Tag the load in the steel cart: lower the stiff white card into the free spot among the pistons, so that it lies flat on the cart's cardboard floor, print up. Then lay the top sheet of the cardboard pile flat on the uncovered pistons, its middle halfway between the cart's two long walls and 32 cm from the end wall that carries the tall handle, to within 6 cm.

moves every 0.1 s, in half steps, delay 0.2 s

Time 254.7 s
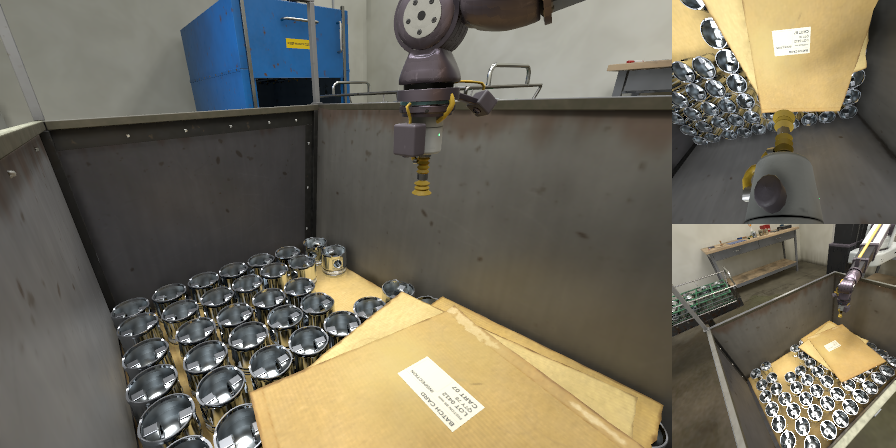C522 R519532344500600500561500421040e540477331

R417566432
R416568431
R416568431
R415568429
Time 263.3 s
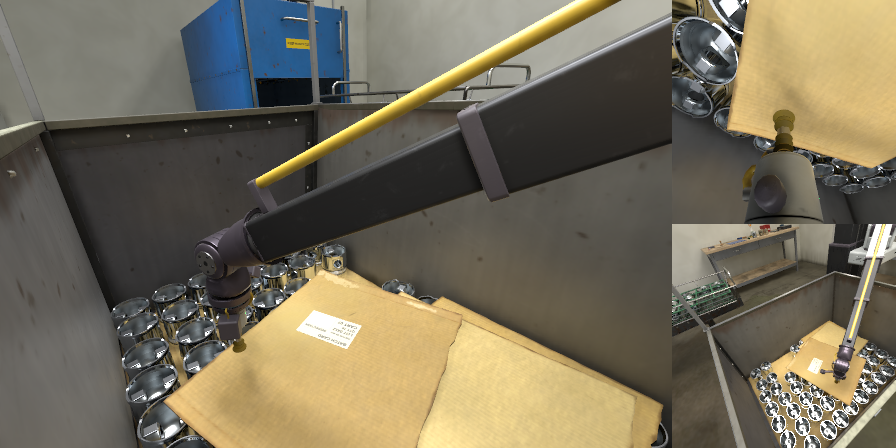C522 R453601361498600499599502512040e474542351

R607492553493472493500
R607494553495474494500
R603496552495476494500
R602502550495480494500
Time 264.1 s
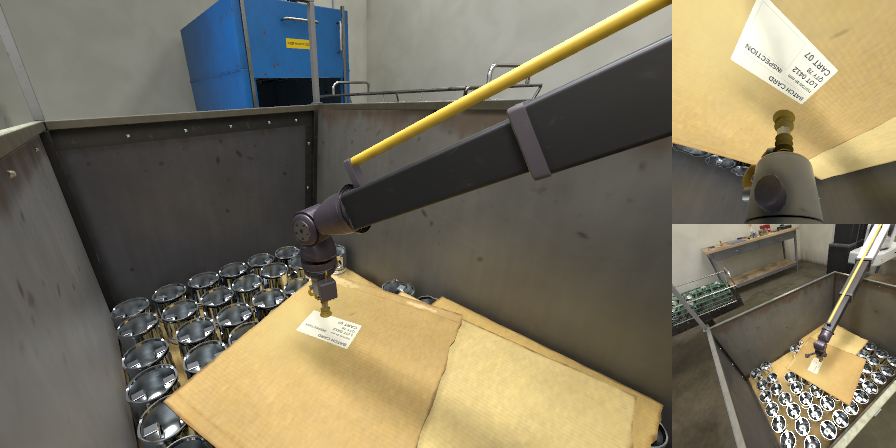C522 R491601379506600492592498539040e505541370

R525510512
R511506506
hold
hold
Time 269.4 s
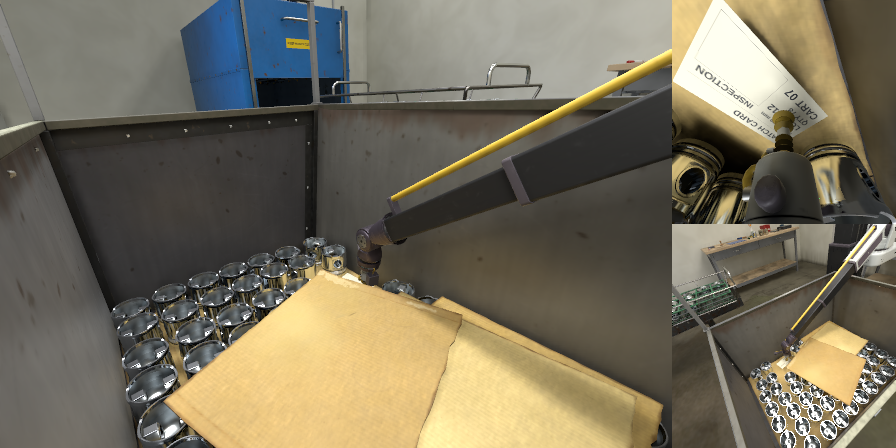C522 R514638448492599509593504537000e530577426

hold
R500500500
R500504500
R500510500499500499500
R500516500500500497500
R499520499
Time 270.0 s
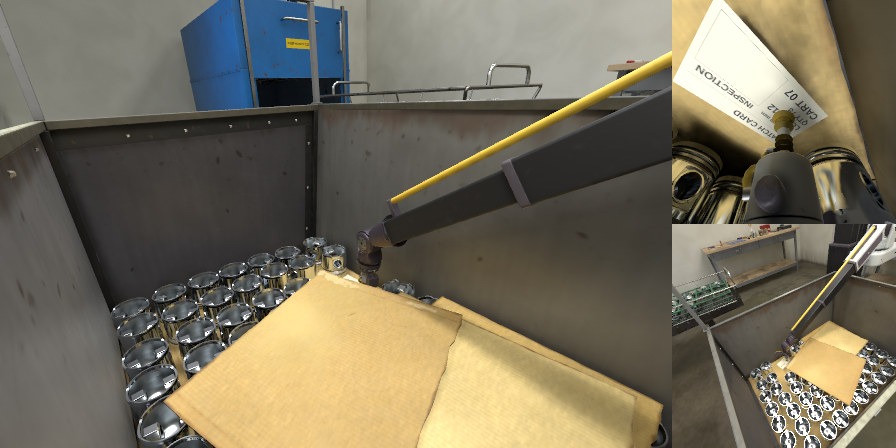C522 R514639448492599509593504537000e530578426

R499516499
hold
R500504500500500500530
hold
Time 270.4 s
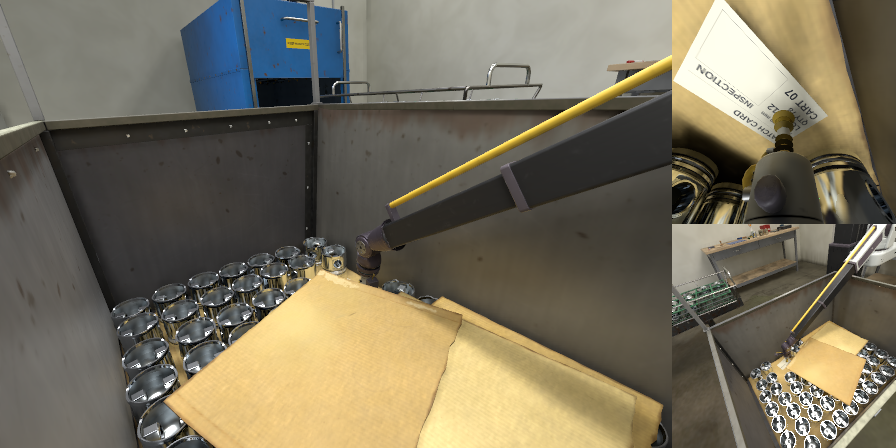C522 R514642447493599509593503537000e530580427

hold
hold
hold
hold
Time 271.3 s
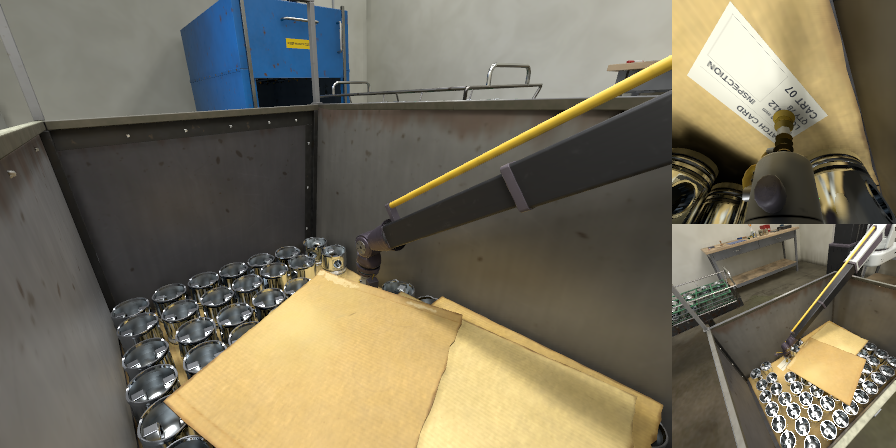C522 R514641447493599509593503537040e530579426

R500394500
R500388500
R500386497
R499396482499500499500
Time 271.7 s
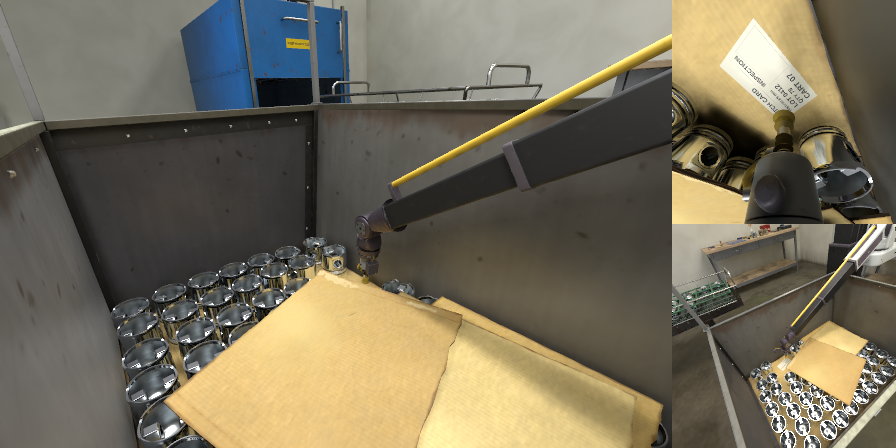C522 R514622448493599509593503537040e530559426

R502416452496500496500
R501448422493500496500
R503480401490500493500
R504504393490500493500
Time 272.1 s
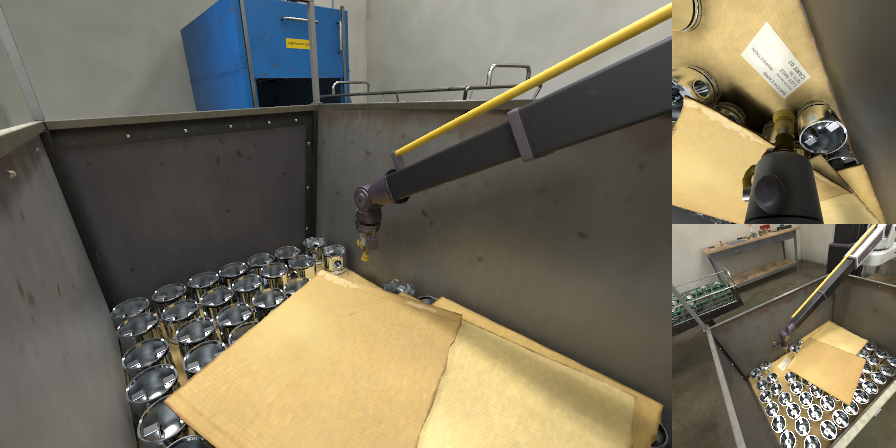C522 R514604442495600508593502537040e530544419

R504514387490500493500
R504518387490500493500
R504516387490500493500
R502516388490500493500
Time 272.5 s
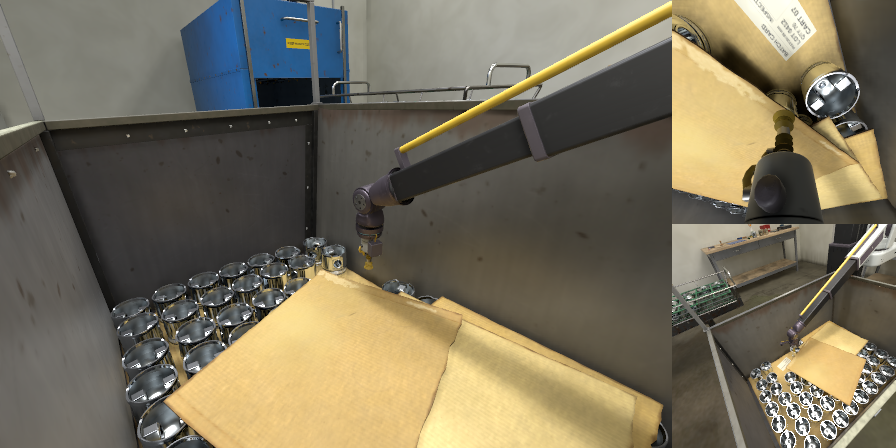C522 R515604422499600502593500537040e530544403

R504514390490500493500
R503514404490500493500
R504508428493500496500
R502506455494500497500
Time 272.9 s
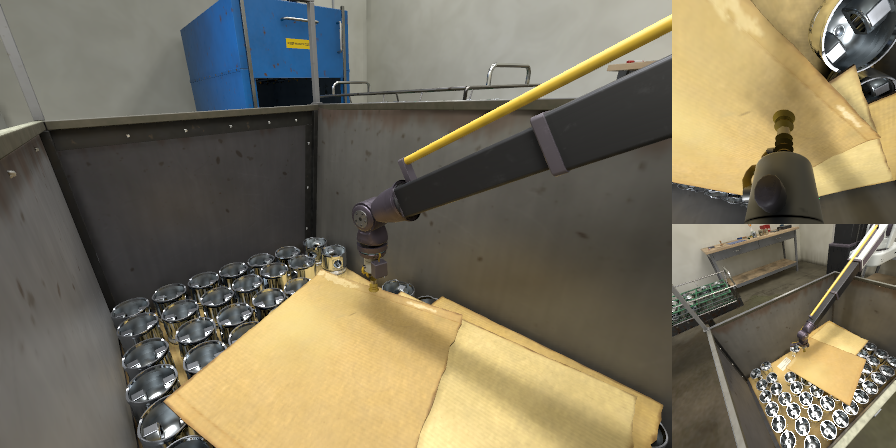C522 R515607402504600496593498537040e528547387

R502502479
R499502493
hold
hold
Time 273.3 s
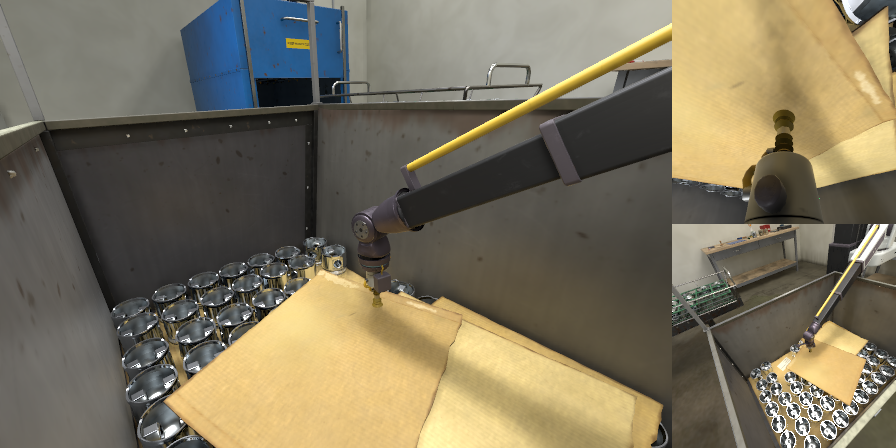C522 R516608394506600493593497537040e528547382

R500512500500500500460
R500524500
R500536500
R500540500
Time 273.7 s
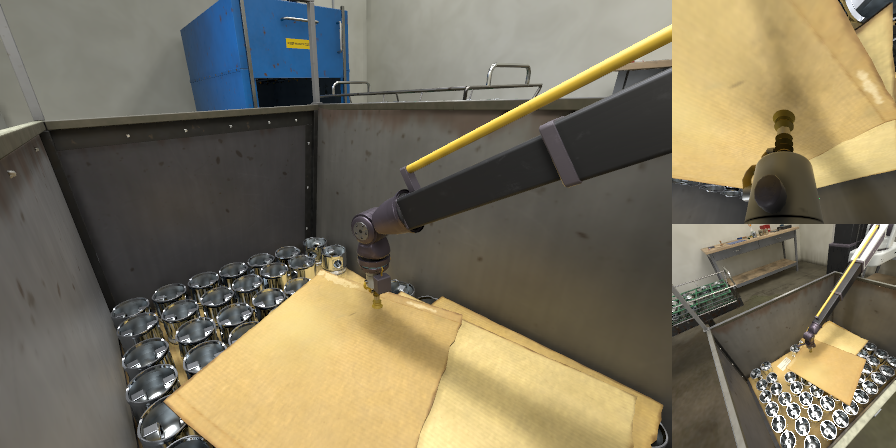C522 R516610393506600493593497537000e528549382

R500538500
R500530500
R500516500
R500504500501500501500
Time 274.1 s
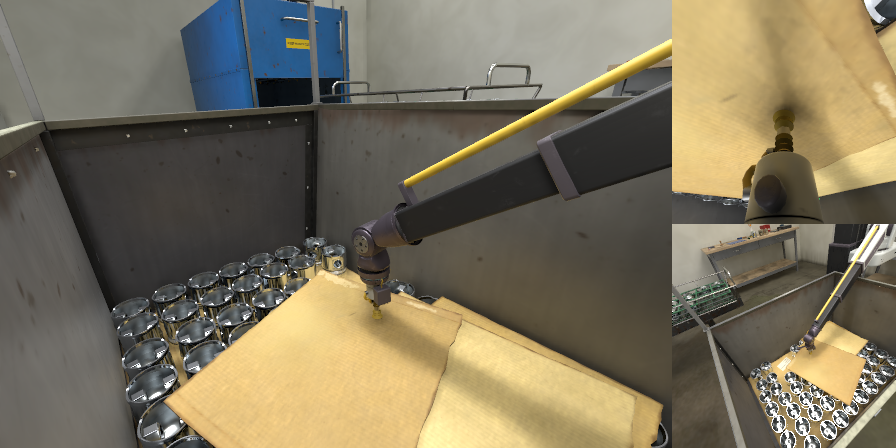C522 R515617393506600493593497537000e528555382

R501484501503500506500
R500464500505500509500
R500450500505500511500
R500450500507500513500
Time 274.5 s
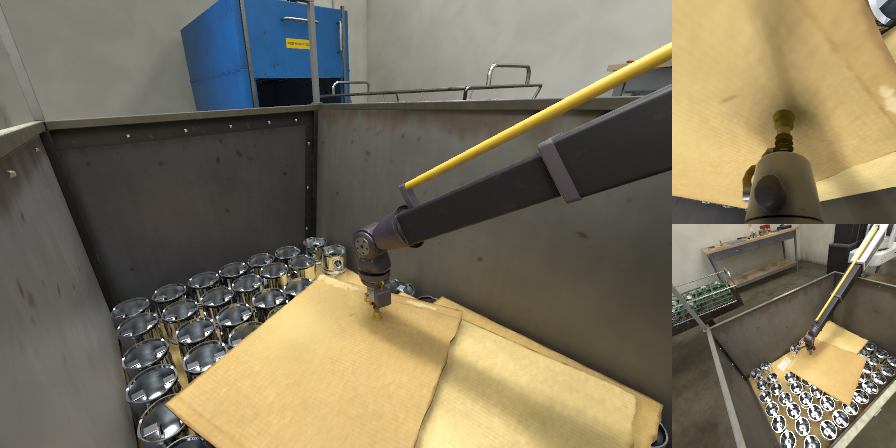C522 R516615394503600495593499537000e529553382

R500466500
R500482500
hold
R500500500499500501500
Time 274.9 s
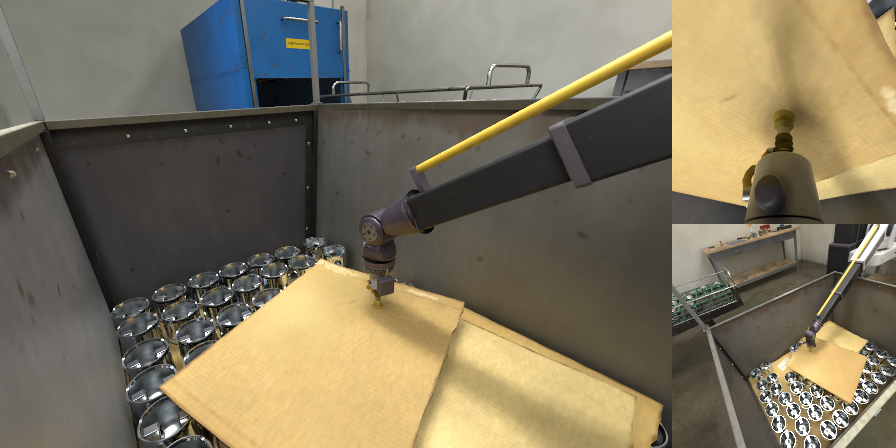C522 R516608393498600498593503537000e532547380

hold
hold
R491498511499502501500
R479496525499506501500
R463494545500512500500
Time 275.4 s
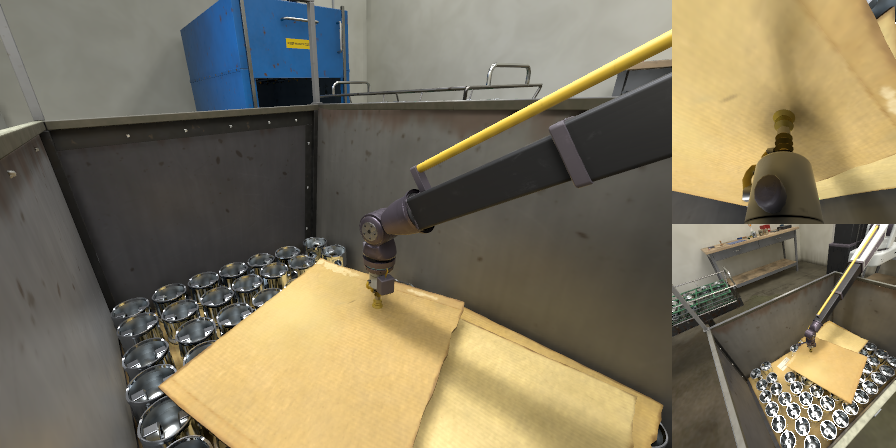C522 R516608393498600498593503537000e532547380

R451494559500514500500
R441496572500516500500
R436498579499518501500
R434498581499520501500
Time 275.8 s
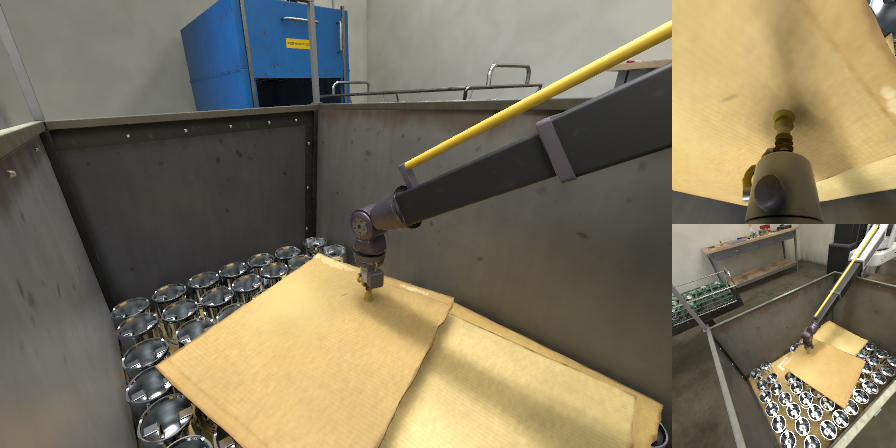C522 R509607402498600498595503530000e524547389

R435500580499520501500
R435502577500518503500
R435504577501518501500
R437508576500518500500
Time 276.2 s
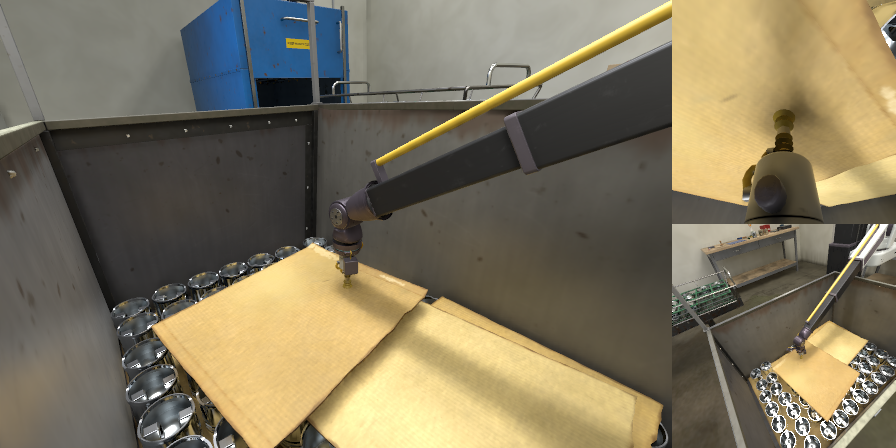C522 R496607417497600498598503518000e512548404

R441508569500516500500
R453508555499512501500
R466504540500508503500
R482502522
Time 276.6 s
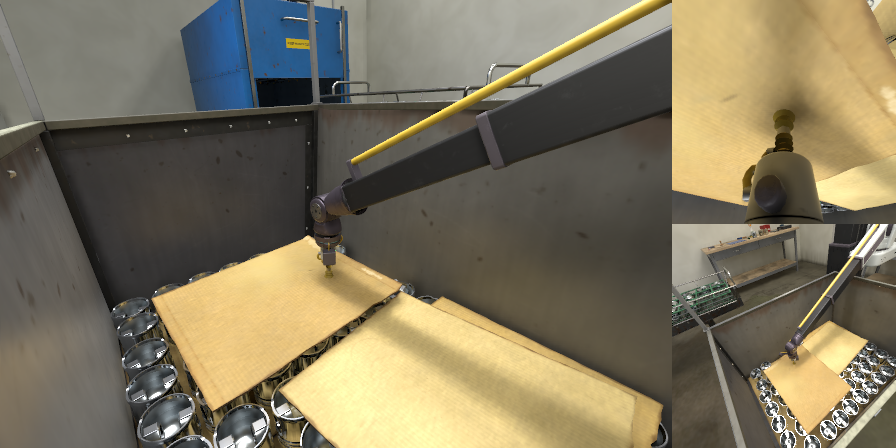C522 R486609429497600498600503508000e503549414

hold
R499500501500502500500
hold
hold
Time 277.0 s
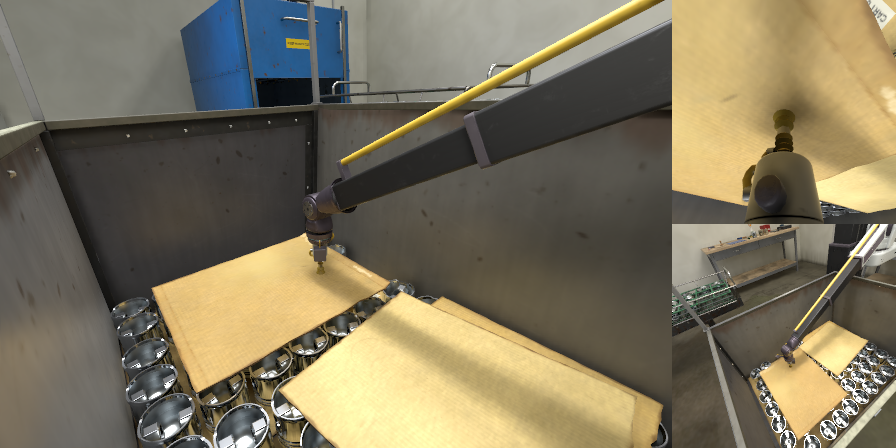C522 R482609434496600499600504504000e499550419

hold
R500502500
R500516500e501516501
R500530500e501532499
R500538500499500501500e501538501
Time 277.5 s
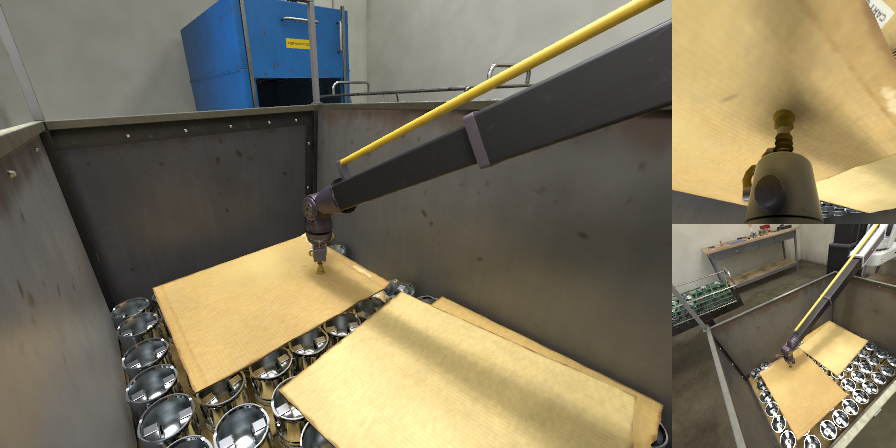C522 R482610435497600499600503503000e499551419

R500524500
hold
hold
hold
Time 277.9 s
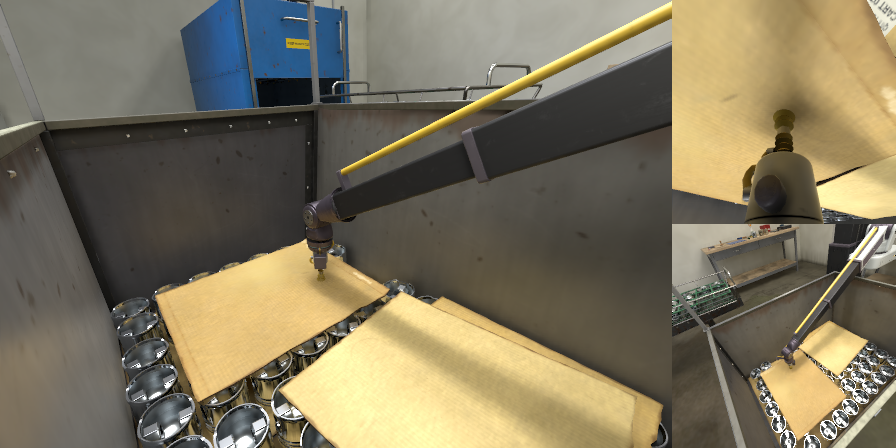C522 R482616435497600498600503503000e499556419

hold
R500500500
hold
R500508500
R500514500
R500520500
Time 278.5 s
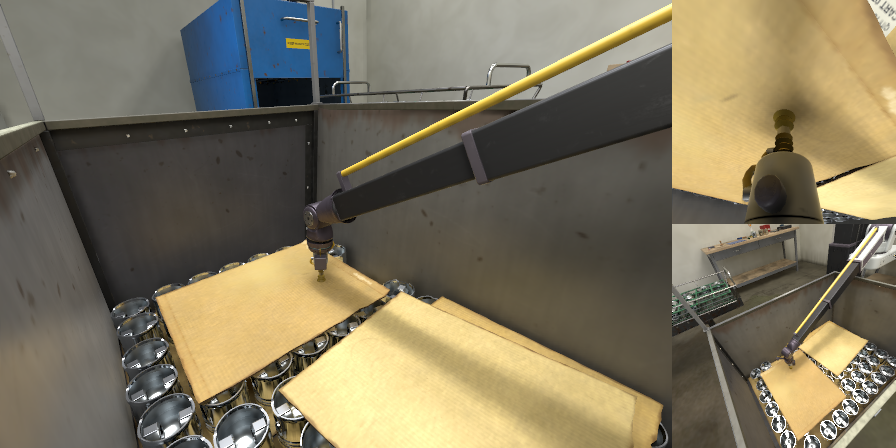C522 R482616435497600498600503503000e499557419

R500520500
R500514500
R500508500500500500530
hold
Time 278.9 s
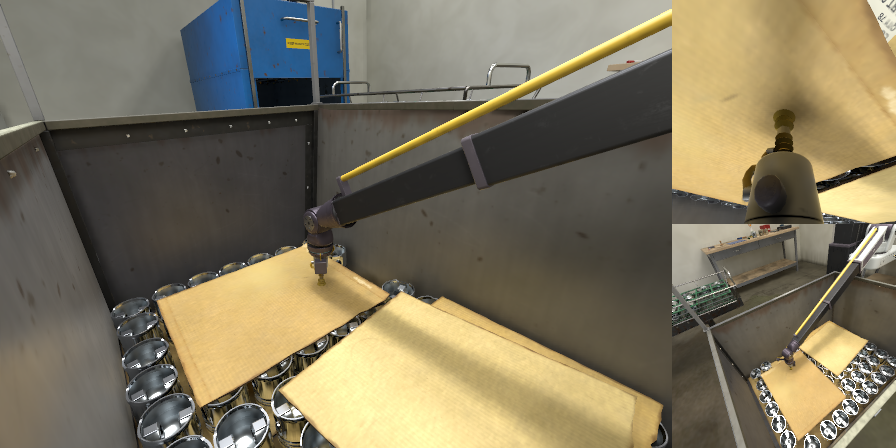C522 R482620435497600498600504503000e499560420

hold
hold
hold
hold
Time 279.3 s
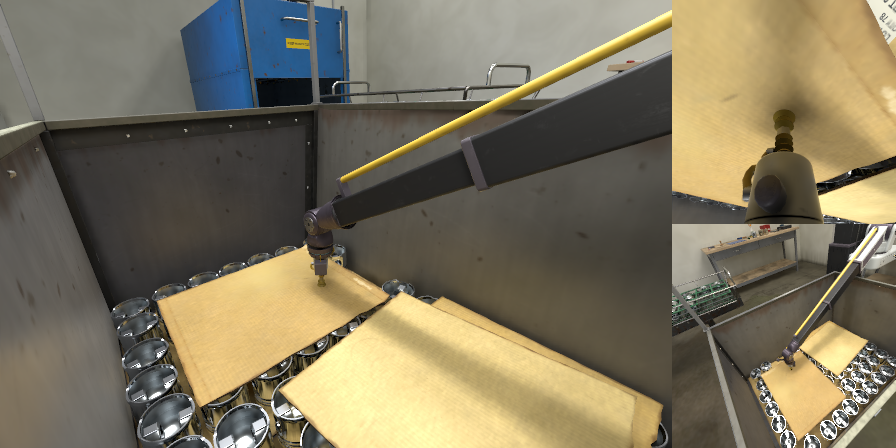C522 R482620435497600498600503503040e499560419

R501498499
R500484500
R499466499
R502442496
R503426489501500499500
R509418475
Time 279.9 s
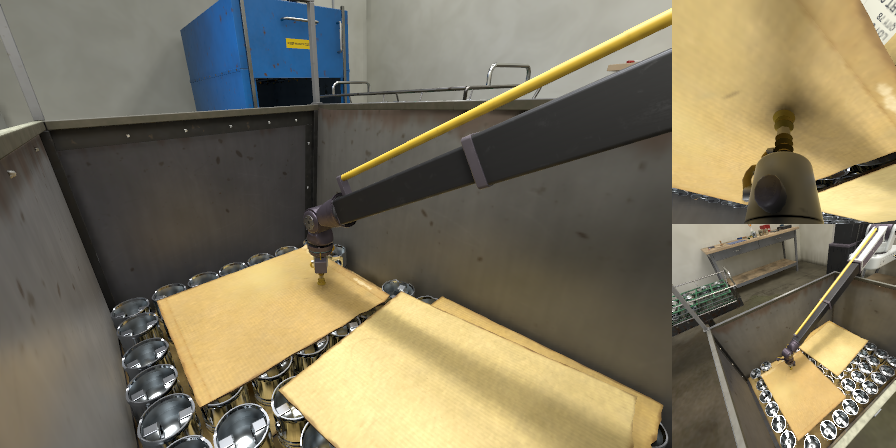C522 R482616434497600498600503503040e499556419

R516418458
R523422440501500499500
R529424426
R532432420502500496500
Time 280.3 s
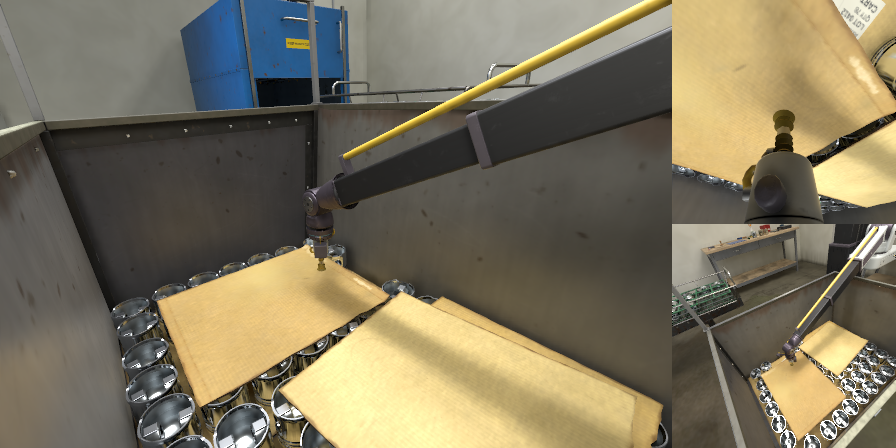C522 R484601429497600499600503503040e502541412

R531436425
R523448437
R519462453
R511480473
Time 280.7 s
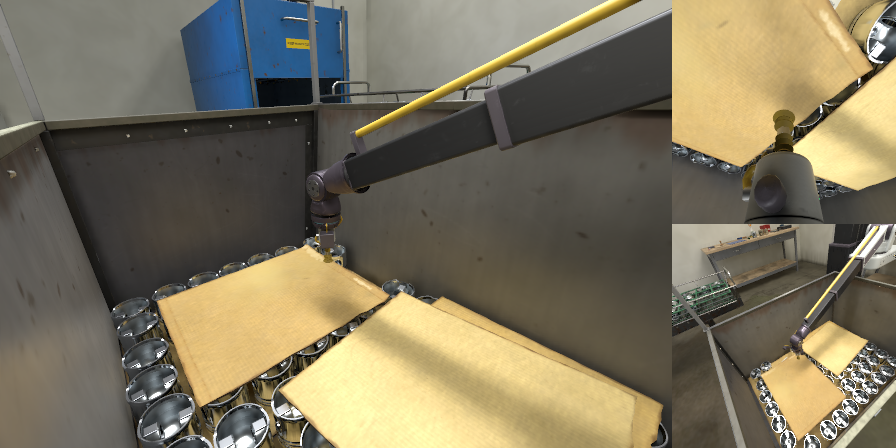C522 R489590416499600500600501504040e506532401

hold
hold
hold
R500500500501500499500
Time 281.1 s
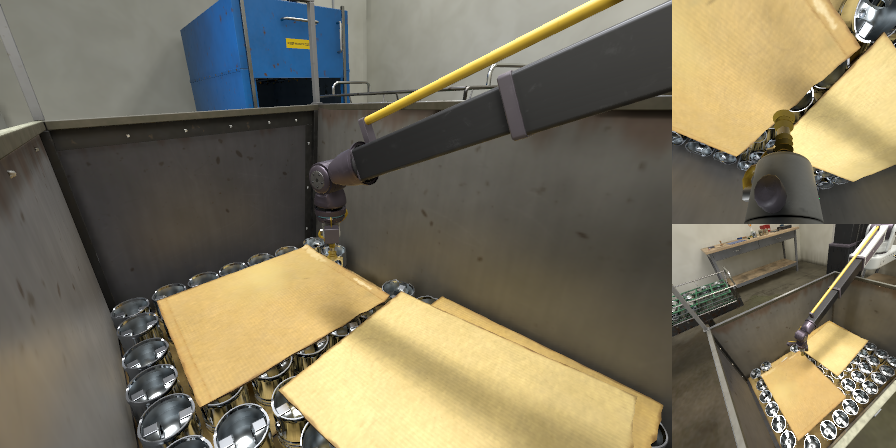C522 R491585410499600500600501503040e509527394

hold
hold
hold
hold
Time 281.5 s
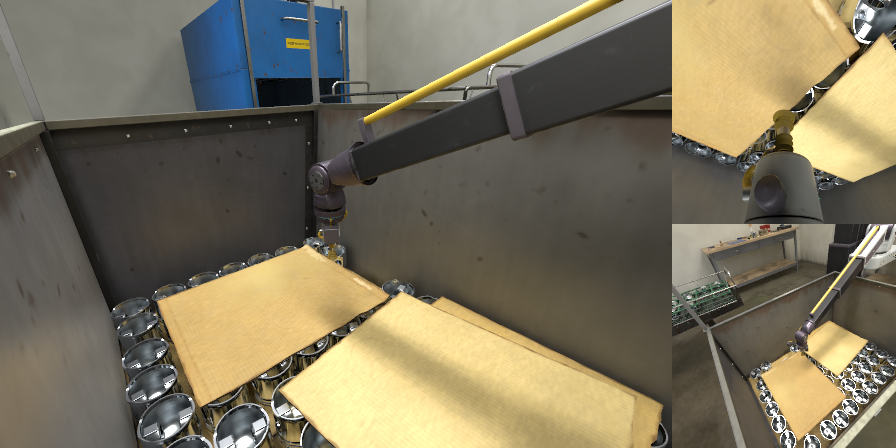C522 R491585410500600501600500504040e508527394

hold
hold
hold
hold
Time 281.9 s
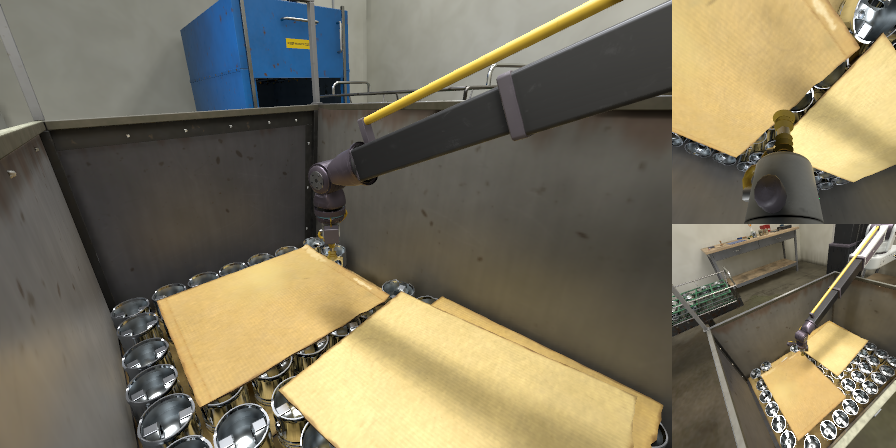C522 R491585410500600501600500503040e508527394

hold
hold
hold
hold
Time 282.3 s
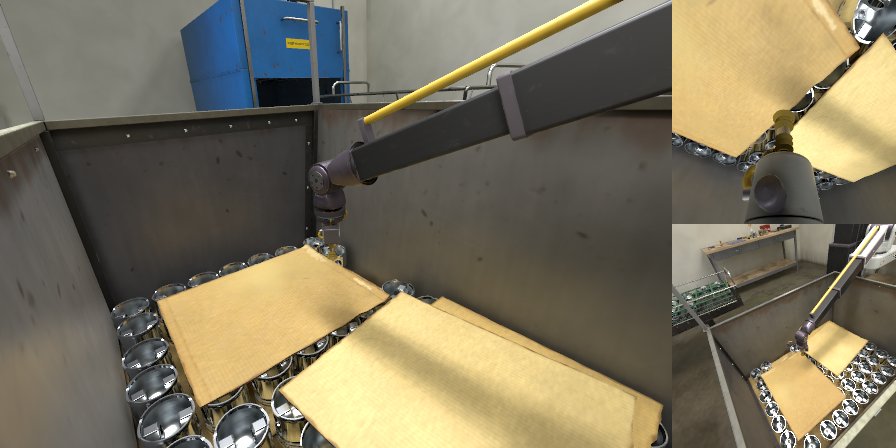C522 R491585410500600501600500503040e508527394

done
